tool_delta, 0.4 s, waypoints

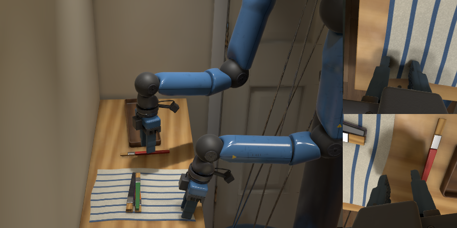R -68 904 1298, 0 100 0, -44 0 90, 33. L 53 962 1058, -25 97 -1, -2 0 100, 30. Base. Camera 978, 0 52 86, 100 -1 0

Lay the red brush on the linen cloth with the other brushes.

R470537499500500539500 L499500502500500500501 B500500500
